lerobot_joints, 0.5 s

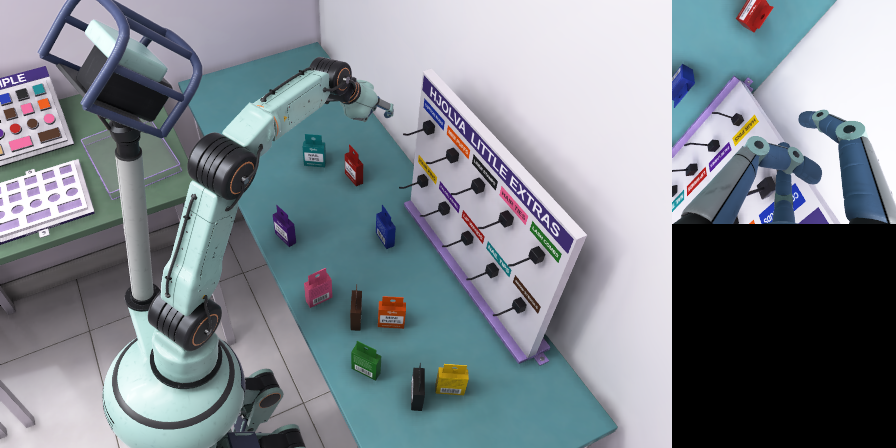R joints -30 11 78 -15 46 16, 567 279 1156, 57 20 -79, 75 26 61, 40, tips 0 29 102, 24 14 147, -25 14 147. Torso joints 185. Base. Camera -35 -839 2231, 26 59 -76, 91 -42 -2
{"j1.pos": -30.2, "j2.pos": 11.1, "j3.pos": 77.6, "j4.pos": -14.9, "j5.pos": 45.5, "j6.pos": 15.8, "grip.pos": 28, "thumb_x.pos": 0.0, "thumb_y.pos": 28.5, "thumb_z.pos": 102.3, "index_x.pos": 24.4, "index_y.pos": 13.7, "index_z.pos": 146.8, "middle_x.pos": -24.6, "middle_y.pos": 13.6, "middle_z.pos": 146.7, "t1.pos": 184.8, "forward.pos": 0.0, "left.pos": 0.0, "turn_left.pos": 0.0}

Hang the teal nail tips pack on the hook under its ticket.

{"j1.pos": -38.0, "j2.pos": 17.4, "j3.pos": 79.8, "j4.pos": -7.7, "j5.pos": 42.2, "j6.pos": 2.0, "grip.pos": 28, "thumb_x.pos": 0.0, "thumb_y.pos": 28.4, "thumb_z.pos": 102.8, "index_x.pos": 25.0, "index_y.pos": 13.1, "index_z.pos": 147.3, "middle_x.pos": -25.0, "middle_y.pos": 13.8, "middle_z.pos": 147.0, "t1.pos": 184.8, "forward.pos": 0.0, "left.pos": 0.0, "turn_left.pos": 0.0}
